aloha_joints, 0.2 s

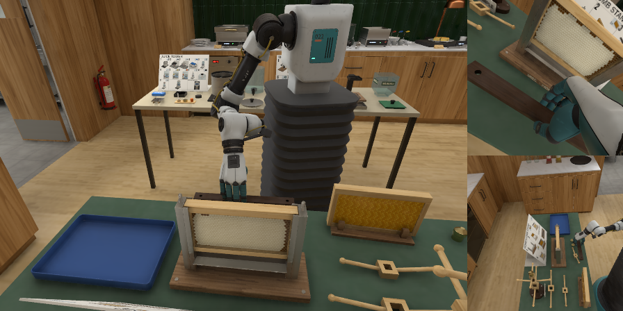R joints -13 29 121 18 -68 26, 393 -323 89, 3 9 -100, 99 -14 2, 26, tips 15 25 124, 20 66 126, 4 66 125, -12 65 121, -27 62 109. Torso joints 414. Base. Camera 1013 -397 599, -86 7 -50, 9 100 -2
[-0.220, 0.505, 2.120, 0.315, -1.184, 0.449, 0.27, 0.015, 0.025, 0.124, 0.020, 0.066, 0.126, 0.004, 0.066, 0.125, -0.012, 0.065, 0.121, -0.027, 0.062, 0.109, 0.414, 0.000, 0.000, 0.000]

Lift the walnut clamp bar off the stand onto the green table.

[-0.308, 0.466, 2.076, 0.286, -1.063, 0.419, 0.12, 0.016, 0.053, 0.114, 0.020, 0.049, 0.121, 0.005, 0.058, 0.122, -0.012, 0.062, 0.120, -0.027, 0.062, 0.109, 0.414, 0.000, 0.000, 0.000]
